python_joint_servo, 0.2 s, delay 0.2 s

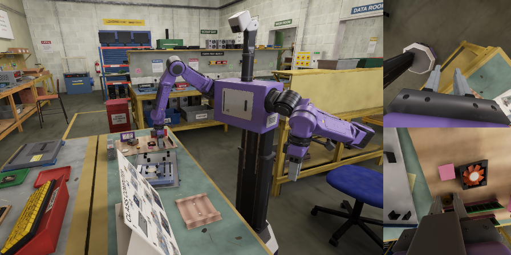R joints 129 5 -30 119 67 -27 -53, 357 -428 16, 0 0 -100, -37 -93 0, 30. L joints 144 114 49 132 -43 -142 -1, 330 419 176, 0 0 -100, 99 17 0, 33. Torso joints 806. Base. Camera 1037 675 599, -62 -71 -34, -75 66 -2
right.servo_j([2.247, 0.088, -0.528, 2.085, 1.172, -0.475, -0.924])
right.gripper.move(0.030)
left.servo_j([2.511, 1.995, 0.847, 2.297, -0.756, -2.474, -0.025])
left.gripper.move(0.033)
torso.move(0.806)
base.move(0.000, 0.000, 0.000)

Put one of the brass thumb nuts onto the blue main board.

right.servo_j([2.256, 0.081, -0.533, 2.092, 1.168, -0.482, -0.917])
right.gripper.move(0.000)
